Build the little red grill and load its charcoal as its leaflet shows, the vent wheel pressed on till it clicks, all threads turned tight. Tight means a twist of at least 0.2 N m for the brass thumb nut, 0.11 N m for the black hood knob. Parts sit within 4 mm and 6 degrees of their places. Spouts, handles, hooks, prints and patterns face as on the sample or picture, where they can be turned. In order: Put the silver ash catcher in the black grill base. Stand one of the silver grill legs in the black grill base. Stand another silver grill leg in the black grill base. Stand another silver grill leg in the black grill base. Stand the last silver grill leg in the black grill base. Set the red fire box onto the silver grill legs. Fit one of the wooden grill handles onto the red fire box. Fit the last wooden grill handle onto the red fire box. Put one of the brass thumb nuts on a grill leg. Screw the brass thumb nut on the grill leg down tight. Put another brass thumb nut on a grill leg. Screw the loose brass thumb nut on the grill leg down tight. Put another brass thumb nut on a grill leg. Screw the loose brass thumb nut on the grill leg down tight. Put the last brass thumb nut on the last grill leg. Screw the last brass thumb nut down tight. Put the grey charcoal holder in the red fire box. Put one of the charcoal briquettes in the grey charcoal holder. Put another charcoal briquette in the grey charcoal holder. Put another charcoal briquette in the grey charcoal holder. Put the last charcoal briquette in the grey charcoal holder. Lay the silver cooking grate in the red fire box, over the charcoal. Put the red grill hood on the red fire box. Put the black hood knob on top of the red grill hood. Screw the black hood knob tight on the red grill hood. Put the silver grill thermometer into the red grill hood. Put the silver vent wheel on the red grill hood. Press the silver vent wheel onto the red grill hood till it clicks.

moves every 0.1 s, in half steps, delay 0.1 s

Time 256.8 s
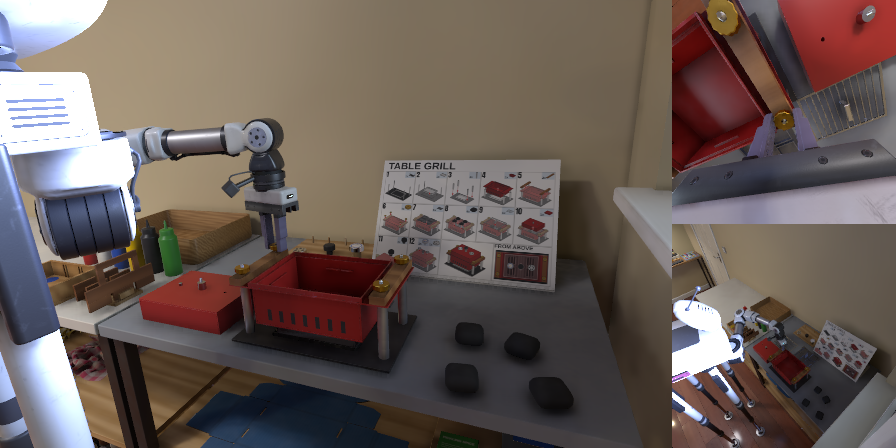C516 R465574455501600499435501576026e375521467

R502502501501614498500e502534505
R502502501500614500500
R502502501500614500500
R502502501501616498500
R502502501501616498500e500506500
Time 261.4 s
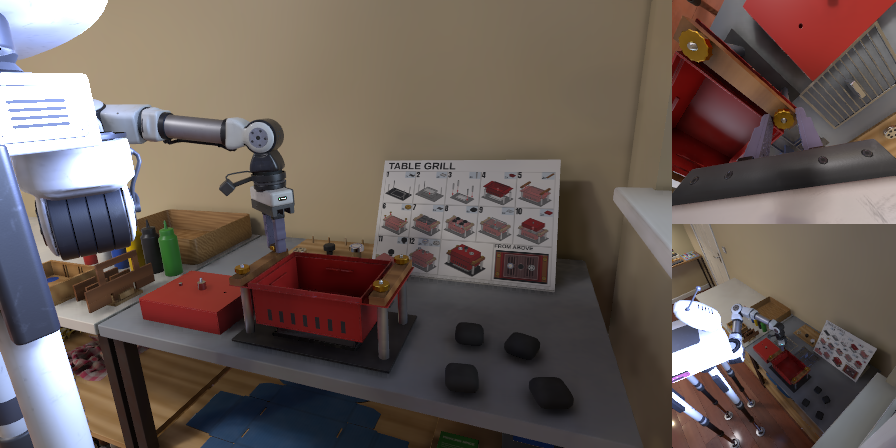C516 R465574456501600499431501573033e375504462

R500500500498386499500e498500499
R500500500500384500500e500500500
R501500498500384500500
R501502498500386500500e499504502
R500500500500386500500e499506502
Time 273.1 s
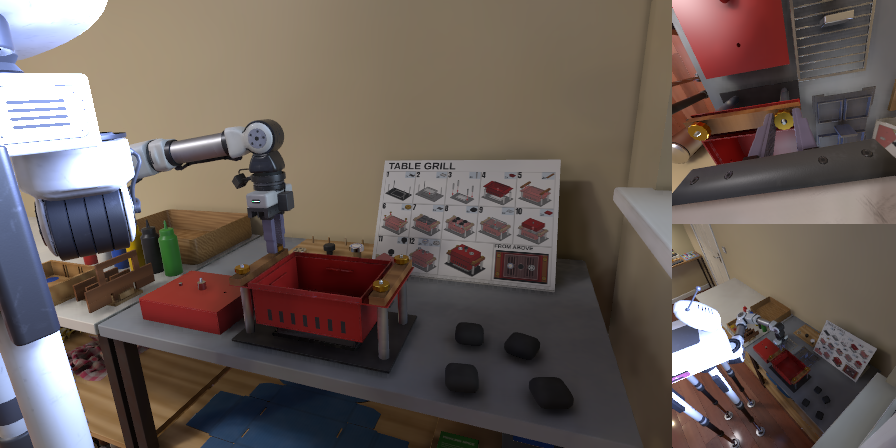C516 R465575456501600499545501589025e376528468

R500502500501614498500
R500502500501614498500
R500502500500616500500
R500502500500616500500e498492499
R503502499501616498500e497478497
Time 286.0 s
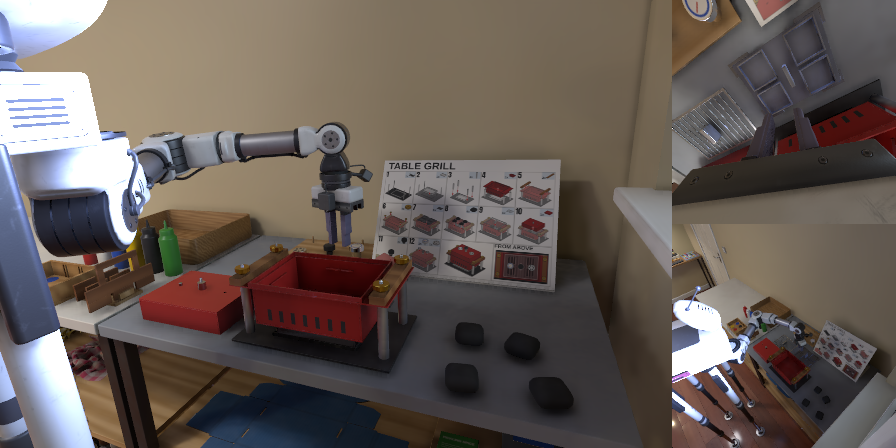C516 R499579471501600499578499438028e409523476

R537536516500468500500
R524532511502476501500
R512526507503486499500
R506514502
hold
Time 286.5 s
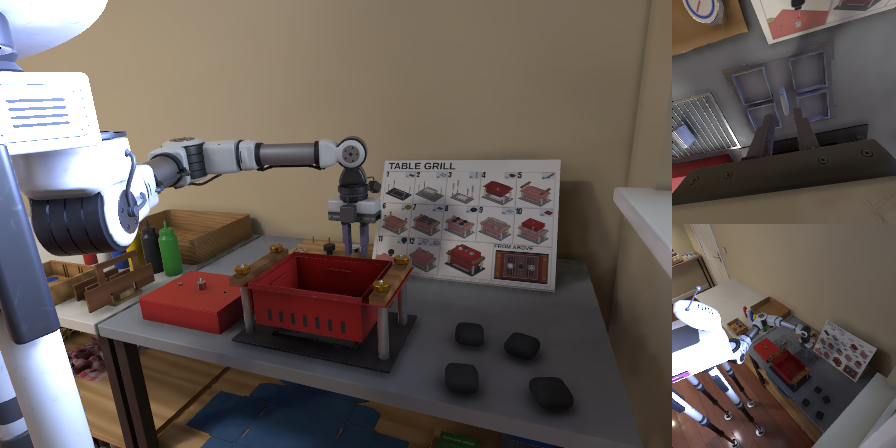C516 R508588475500600500591499459028e417527476

R500500500500500500500
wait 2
R500516500
R500536500
R500556500
R500562500
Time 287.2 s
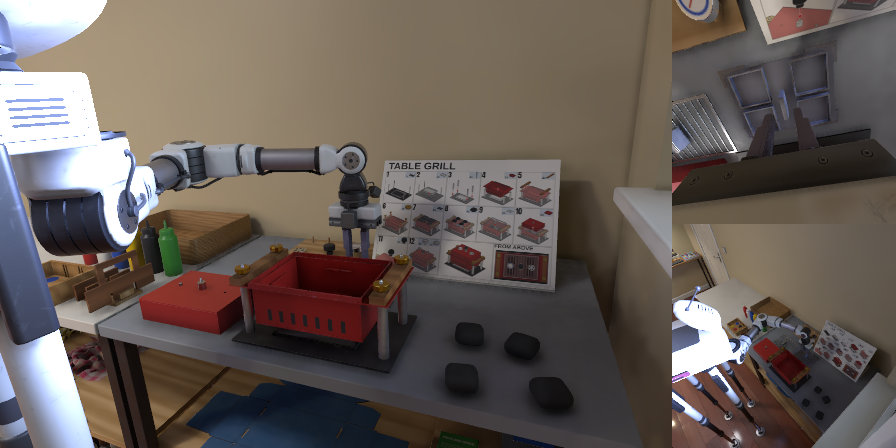C516 R508592475501600500591499459028e417529476

R502554501
R500538500
R500518500
hold
hold
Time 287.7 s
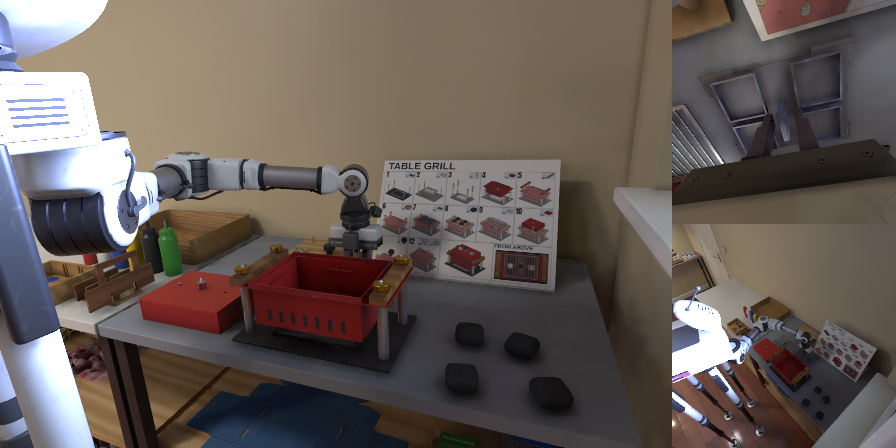C516 R508603475501600500591499459028e418534476

R500500500498500499472
hold
hold
hold
hold
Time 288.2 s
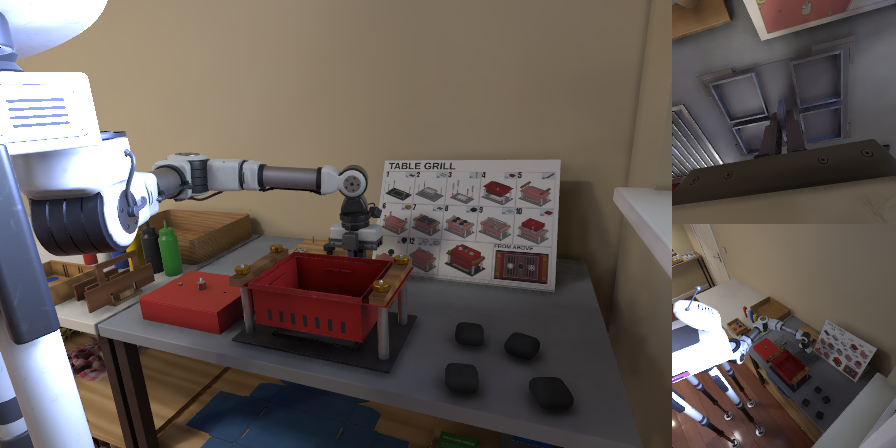C516 R508603475501600499591499459008e417535476

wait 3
R500480500
R500458500
R500426500
R500402500
R501388498
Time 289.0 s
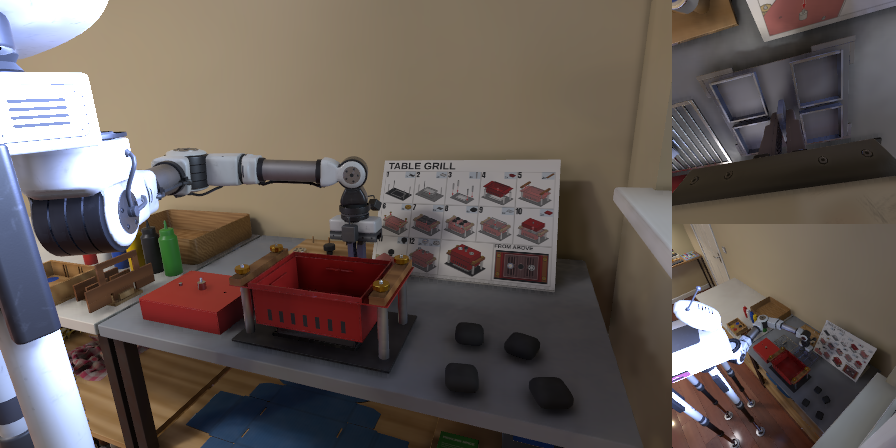C516 R508593475501600499591499459008e417528476

R500384494
R497384486
R492392474
R482432444
R469474414
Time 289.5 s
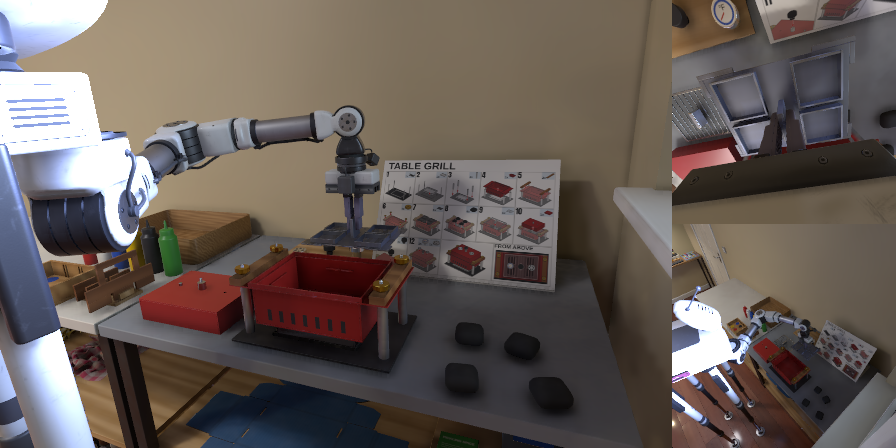C516 R507568472501600499591499459008e416517475

R462500395
R460504394
R458504393
R459506396
R462504401
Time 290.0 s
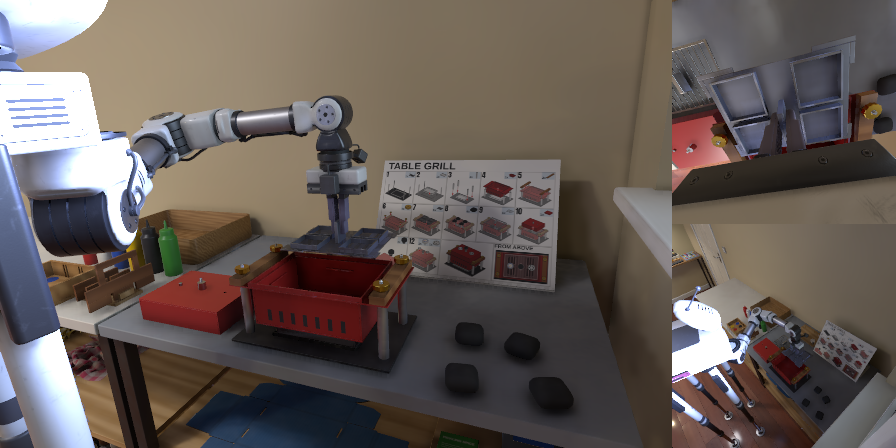C516 R498566448501600499591499459008e411513474

R466504411
R475502434
R484500456
R493500478
hold
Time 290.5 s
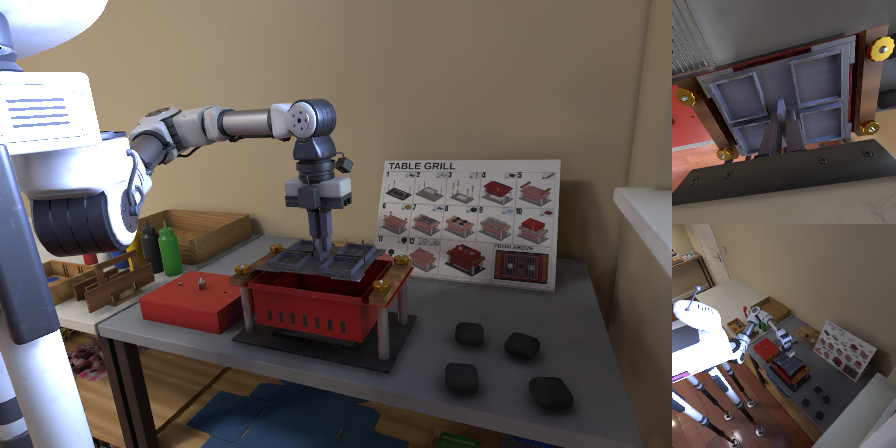C516 R490567429500600499591499459008e411511474

hold
hold
hold
R500512500
R500524500
R498528499
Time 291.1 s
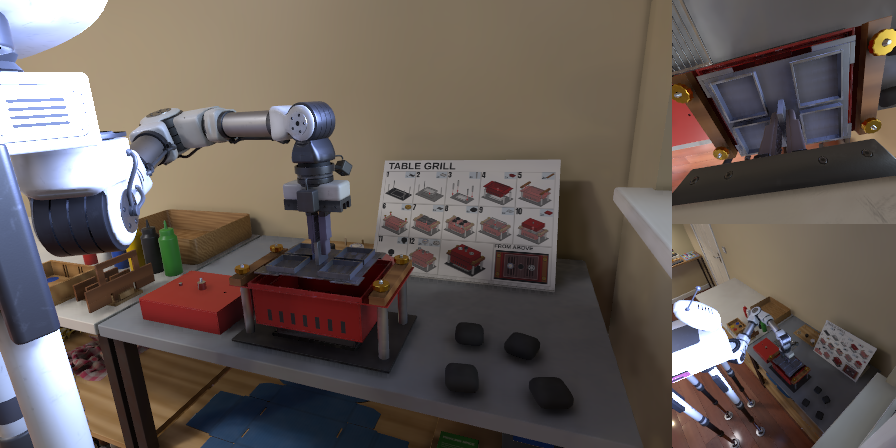C516 R490569428500600499591499459008e411512474

R500524500
R500528500
R500536500
R500546500
R500552500e507532505
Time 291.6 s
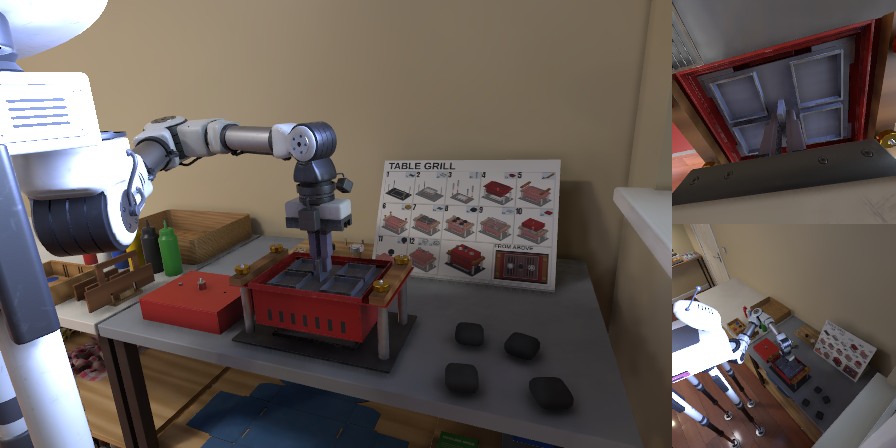C516 R490579428500600499591499459008e412517475

R501554498
R498552499
R498542499
R498532499
R500516500
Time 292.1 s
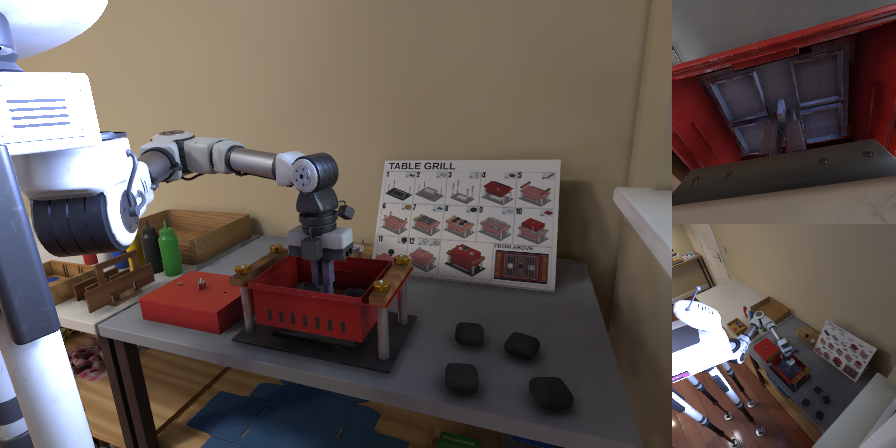C516 R489591428500600498591499459008e412523476

R500504500
hold
hold
R500502500500500500512
hold
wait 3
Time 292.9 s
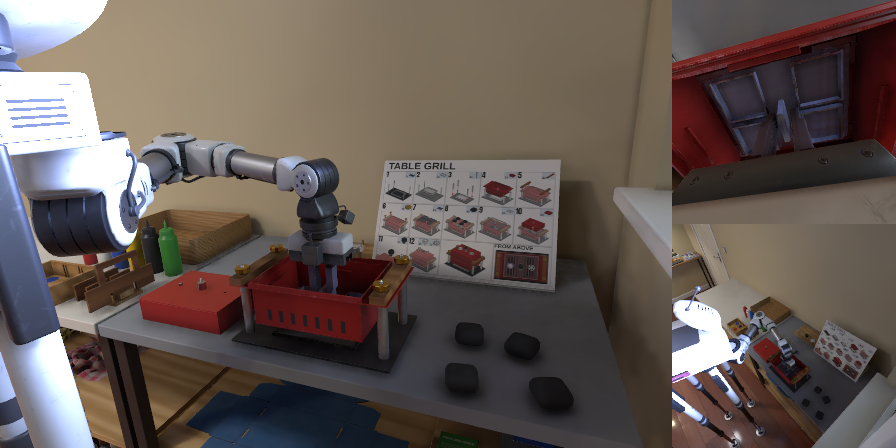C516 R489592428500600498591499459020e413524476

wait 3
R500480500
R503458499
R519436494
R540426489500498500500
R568430484
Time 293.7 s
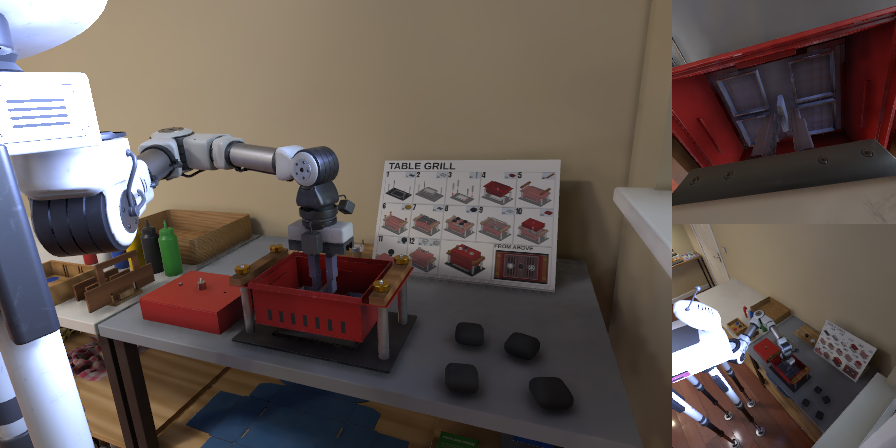C516 R492583427500600499591499459020e416518475

R586442480500496500540
R601454475500496500540
R605460474500496500540
R605466474500498500540
R605472474501496498528
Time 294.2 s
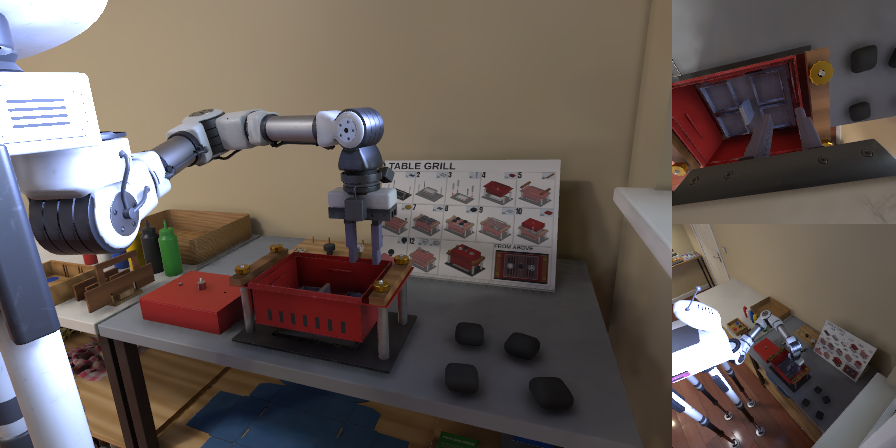C516 R514570422500600499592500462047e441512470

R608480473
R608490473501496498500
R605512474
R600534477500496500500
R583564481
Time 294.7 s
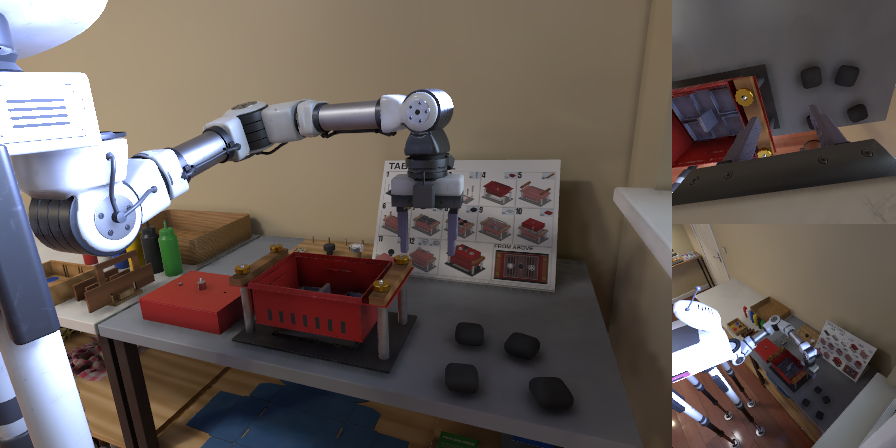C516 R538567416500600499593499464068e460512461

R565584485501496498500
R539596493
R522590497501498498500
R509570499
R504548499
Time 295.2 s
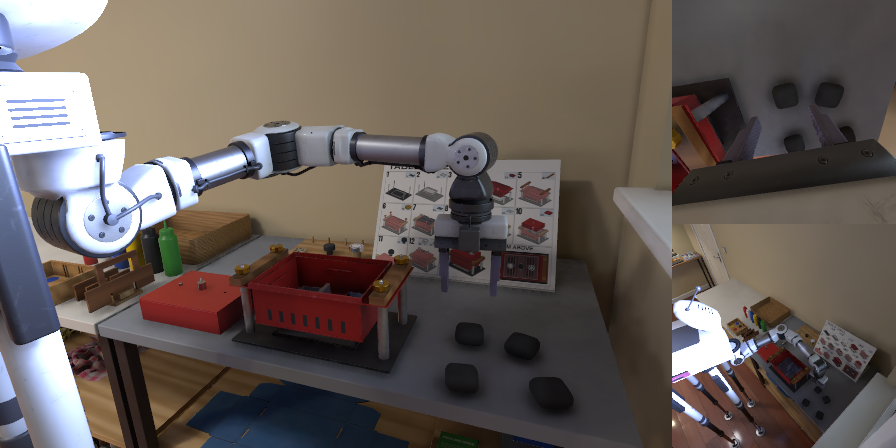C516 R553588412500600499594500467068e473524454

R500524500
hold
hold
hold
hold
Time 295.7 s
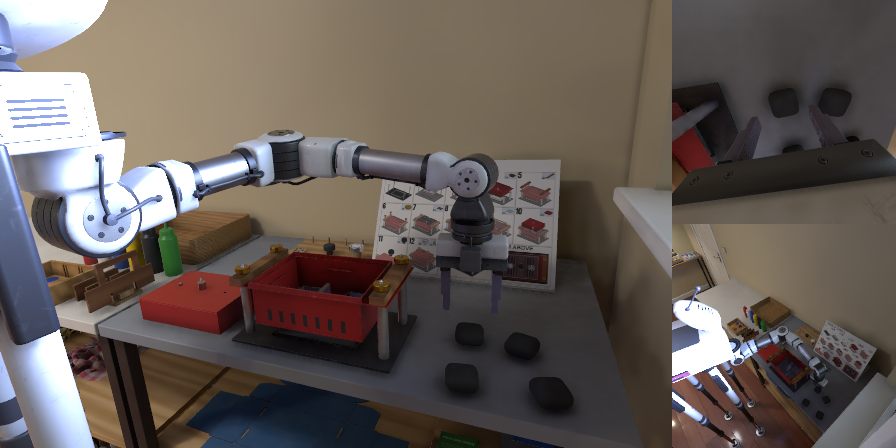C516 R553592412501600499594499467068e473525454

R500516500
R500532500502498501500
R500550500
R502552501
R499546502
R500532500
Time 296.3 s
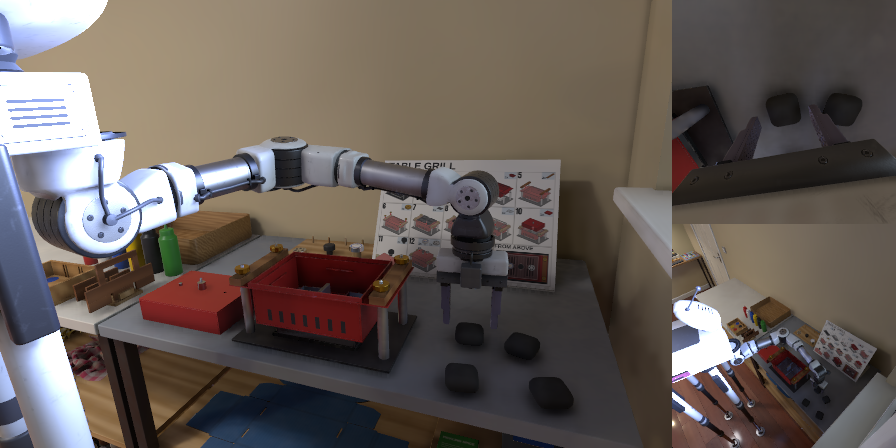C516 R553601412500600500595500467068e474529454

R500516500
R500506500
hold
R500500500500500500460
R500500500500500500460
R500500500500500500460
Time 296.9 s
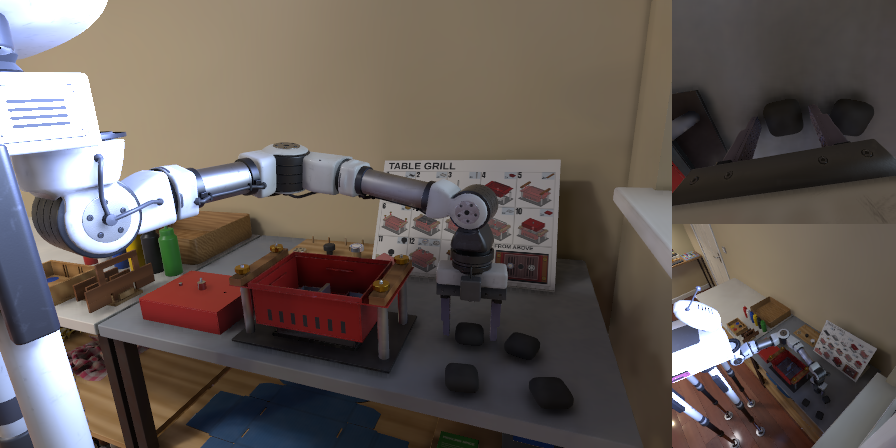C516 R553605412500600500595500467068e474531454

hold
R500500500500500500460
R500500500500500500460
R500500500500500500490
R500500500500500500490
R500500500500500500490
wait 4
R500478500
R500456500
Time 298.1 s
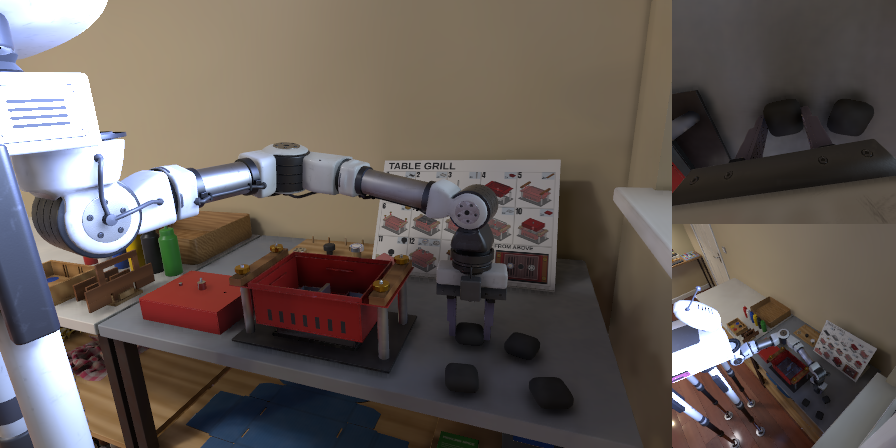C516 R553605412500600500595500467047e474531454

R497424501
R495406502500502500500
R488390504
R481386506500504500500
R468388512
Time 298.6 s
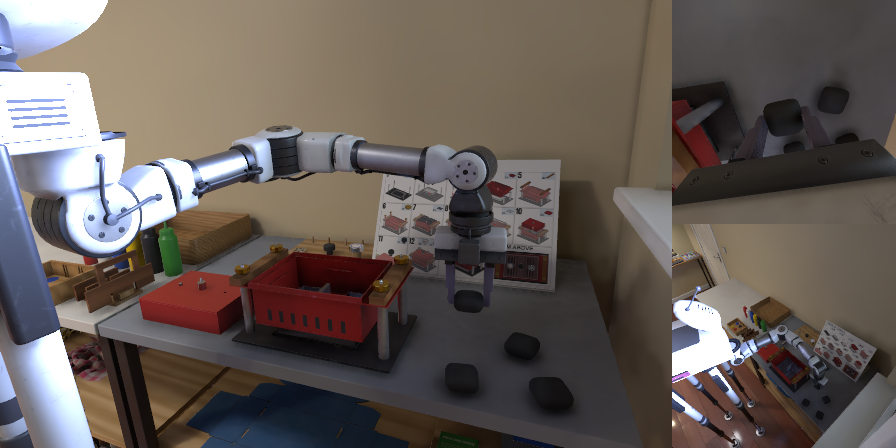C516 R552586413500600500594500467047e472522454

R453396519499504502500
R433414527499504502500
R416434533
R401464538500502500500
R393490542500504500500
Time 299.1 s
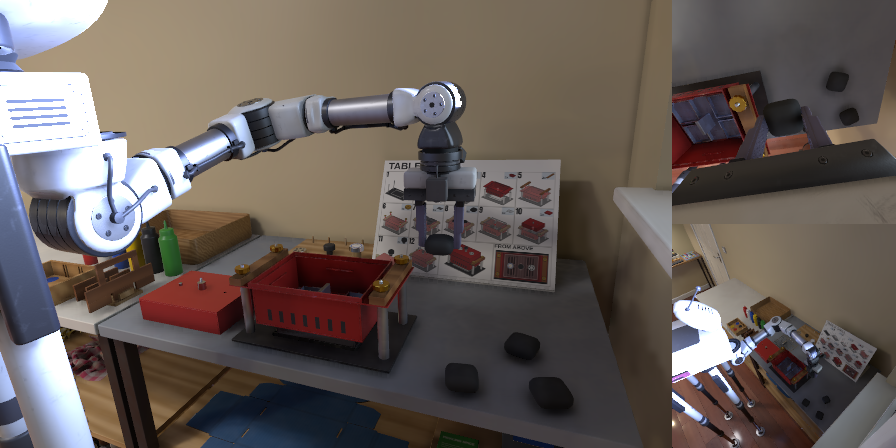C516 R536562419501600500593499464047e454508463

R393512544
R393522544499502502500
R393526542499502502500
R391528541499504502500
R391528541
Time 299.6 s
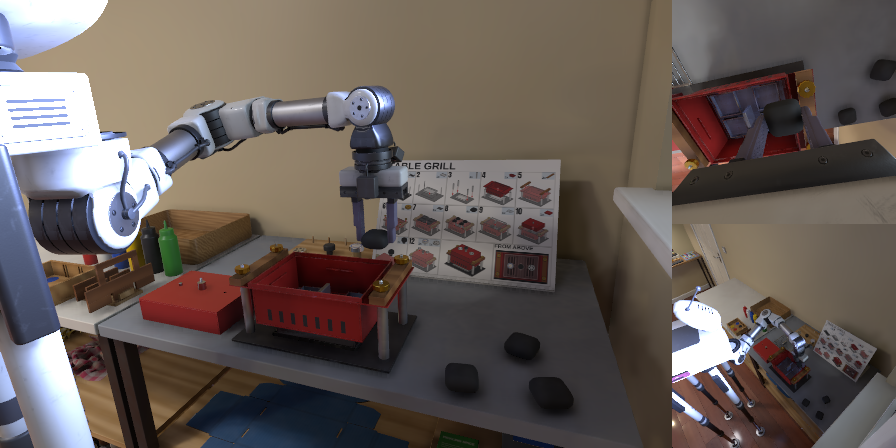C516 R510565430501600500592499461047e427510473

R393528542499504502500
R400524540
R410522536
R433516527500502500500
R455512518
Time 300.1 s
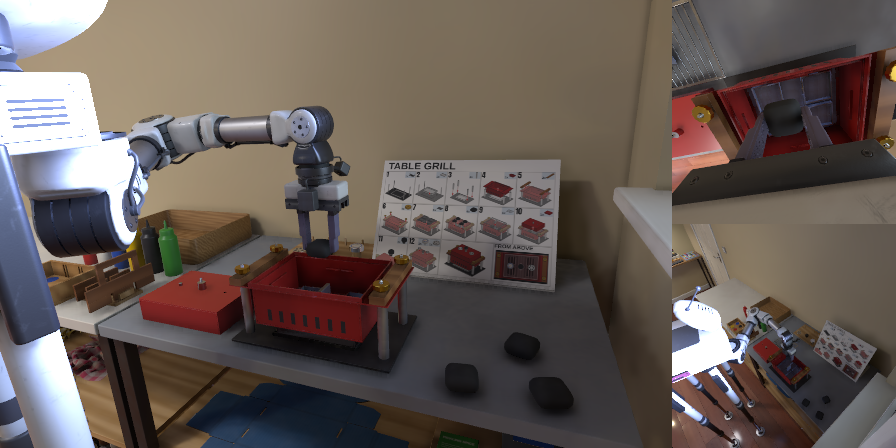C516 R487570439500600500591499459047e403515474

R479506510
hold
R500500500
hold
hold
R500516500
